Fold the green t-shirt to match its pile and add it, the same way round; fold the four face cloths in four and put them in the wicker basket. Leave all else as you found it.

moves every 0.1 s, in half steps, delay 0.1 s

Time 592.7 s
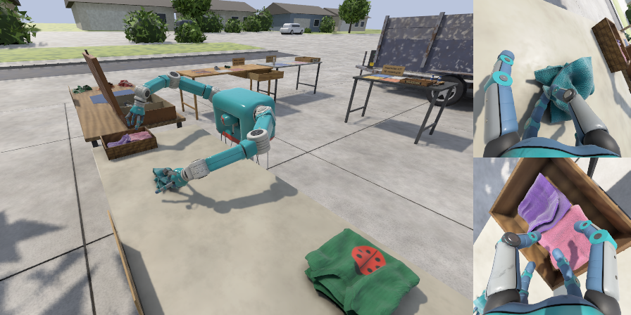C529 R340624581467591477575541552031t500470623i563500624m500514623r437500624e388568659 L421646460425556535450417523001t500504625i576500622m500490624r418500619e524603476

R513480506495498493500r482500490 L503474505501496496500
R518474507495498493500i509500493r493500495 L504466508502496494500
R522468508494498492500r495500496 L504460508502494494500
R528464510491498489500 L505450509502492491500
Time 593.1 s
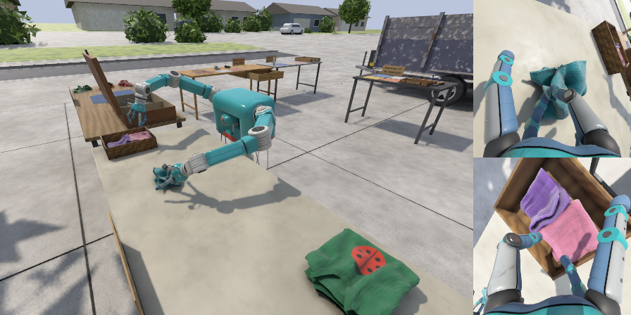C529 R343620582471592473576539552045t500471623i595500610m500529623r407500611e389567662 L422640462426558534446419521001t500504625i576500622m500489625r418500619e525599476

R529462512489496488500i503500497 L505444512501492490500
R535464511488496487500 L507436516502490488500
R538468511487496484500 L507430519503488487500
R539472509484494481500i503500497 L509426523504486485500
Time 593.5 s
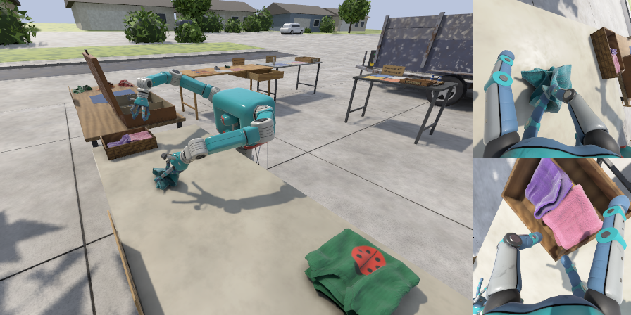C529 R350612584481591464579536550045t500471623i594500610m500529623r404500609e389565668 L423628464428563529438423516001t500504625i576500622m500489625r418500619e528589476

R540476508483494480500 L511424527505486481500
R542480506484496481500 L513424532505484481500
R544480503484494481500 L513424534505484481500e507438519
R546480502483494480500 L516426537505484481500
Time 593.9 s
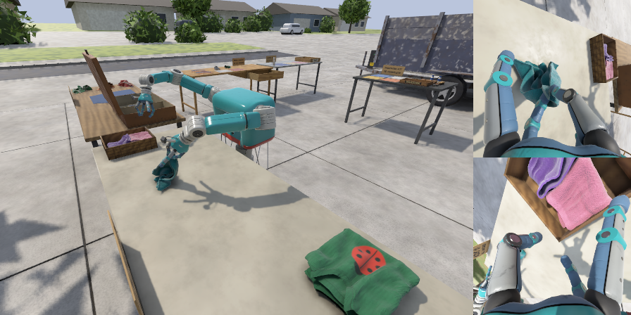C529 R359608585495588453581531549045t500471623i594500610m500529623r404500609e390566675 L425613470434571524427431505001t500503625i576500622m500489625r418500619e530577478

R543484502483494480500 L513426540505484481500
R543486499484496481500 L513428540505484481500
R544486498484496481500 L515430541504484480500
R544488498484494481500 L516430543503484481500
